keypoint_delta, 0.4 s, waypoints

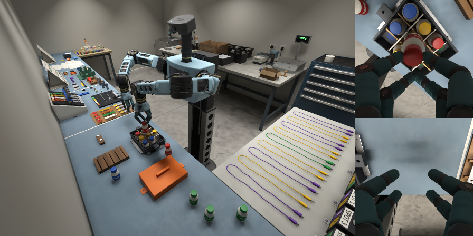R -378 620 1032, 0 100 0, -62 0 78, 41, tips 19 -29 131, 19 29 131, -19 28 131, -19 -28 131. L -218 583 812, 1 100 -1, -99 1 12, 23, tips 19 18 131, 19 -21 131, -19 -4 131, -19 7 131. Base. Camera 768, -2 57 82, 100 3 0

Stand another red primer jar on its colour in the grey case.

R500500500497500504503500497t500499500i500500500m500500500r500500500 L481514545512499501483500504t500491497i500517494m500516492r500485493 B500500500
